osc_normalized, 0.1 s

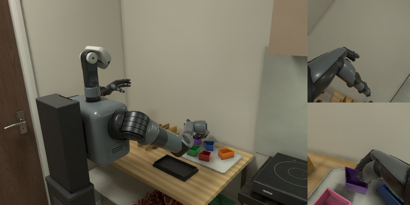R 779 -53 39, 11 50 -86, 99 -8 8, 0, tips 16 40 123, 24 53 125, 6 53 124, -13 40 61. L 521 341 388, 49 -87 -8, -84 -44 -32, 96, tips 17 13 122, 29 -106 123, 6 -107 125, -18 -107 121. Base. Camera -517 -899 795, 69 66 -31, 68 -73 -3

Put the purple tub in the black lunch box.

[-0.003, 0.001, 0.050, 0.000, 0.000, 0.000, 1.00, 0.000, 0.000, 0.000, 0.000, 0.000, 0.000, 0.000, 0.000, 0.000, 0.000, 0.003, -0.006, 0.000, 0.000, 0.000, 0.000, 0.000, 0.000, -1.00, 0.000, 0.000, 0.000, 0.000, 0.000, 0.000, 0.000, 0.000, 0.000, 0.000, 0.000, 0.000, 0.000, 0.000, 0.000]
